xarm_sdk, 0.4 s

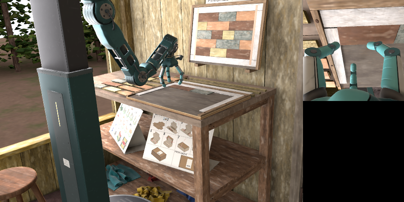R 527 24 49, 5 -1 -100, -60 -80 -2, 80, tips 0 -48 152, 41 24 152, -42 24 152. Base. Camera -708 -1062 452, 67 68 -29, 69 -72 -8
arm.set_servo_cartesian([526.9, 23.5, 49.3, -178.7, -2.4, -37.3])
arm.set_gripper_position(459)
arm.move_thumb(0.0, -48.4, 152.1)
arm.move_index(41.4, 23.9, 152.0)
arm.move_middle(-42.0, 24.3, 152.2)
base.move(0.0, 0.0, 0.0)

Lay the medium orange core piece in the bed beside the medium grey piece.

arm.set_servo_cartesian([508.9, 119.5, 47.5, -179.8, -0.4, -38.2])
arm.set_gripper_position(463)
arm.move_thumb(0.0, -48.6, 152.1)
arm.move_index(41.8, 24.0, 152.0)
arm.move_middle(-42.4, 24.3, 152.3)
base.move(0.1, 0.0, 0.0)
